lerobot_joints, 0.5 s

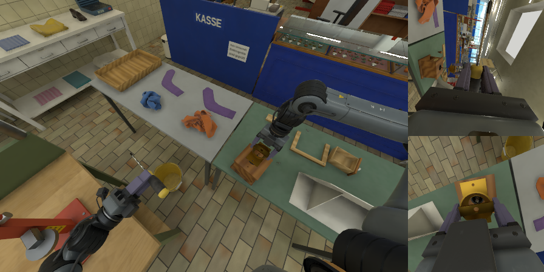R joints 108 80 -109 119 -82 16 19, 354 -372 224, -9 24 -97, 94 34 0, 74. L joints 40 73 -77 133 16 13 -32, 407 84 331, 42 -90 9, -3 8 100, 27. Torso joints 477. Base. Camera 222 -29 775, 48 -22 -85, -42 -91 0
{"right_j1.pos": 108.0, "right_j2.pos": 80.2, "right_j3.pos": -109.3, "right_j4.pos": 119.3, "right_j5.pos": -82.4, "right_j6.pos": 15.8, "right_j7.pos": 19.4, "right_grip.pos": 79, "left_j1.pos": 40.3, "left_j2.pos": 73.3, "left_j3.pos": -76.5, "left_j4.pos": 133.0, "left_j5.pos": 15.5, "left_j6.pos": 13.0, "left_j7.pos": -32.5, "left_grip.pos": 28, "t1.pos": 476.8, "forward.pos": 0.0, "left.pos": 0.0, "turn_left.pos": 0.0}

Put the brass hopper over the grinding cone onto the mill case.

{"right_j1.pos": 102.6, "right_j2.pos": 79.8, "right_j3.pos": -111.4, "right_j4.pos": 117.2, "right_j5.pos": -76.6, "right_j6.pos": 12.5, "right_j7.pos": 17.4, "right_grip.pos": 68, "left_j1.pos": 40.3, "left_j2.pos": 73.2, "left_j3.pos": -76.5, "left_j4.pos": 133.0, "left_j5.pos": 15.6, "left_j6.pos": 13.0, "left_j7.pos": -32.5, "left_grip.pos": 0, "t1.pos": 476.9, "forward.pos": 0.0, "left.pos": 0.0, "turn_left.pos": 0.0}
